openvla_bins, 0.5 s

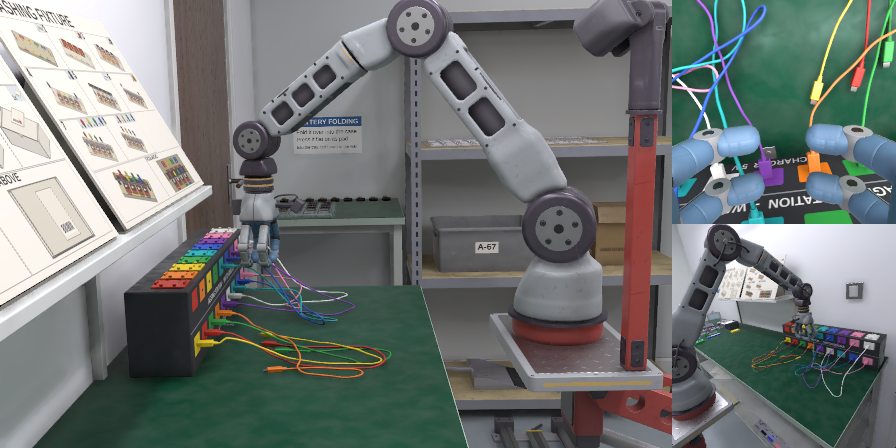R -150 84 1563, 1 99 16, -15 16 -98, 28, tips 18 -22 131, 18 22 130, -18 22 130, -18 -22 131. Base. Camera 476, -2 -99 -17

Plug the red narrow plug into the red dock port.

157 160 57 130 164 133 58 128 128 128 128 128 128 128 128 128 128 128 128 128 128 128
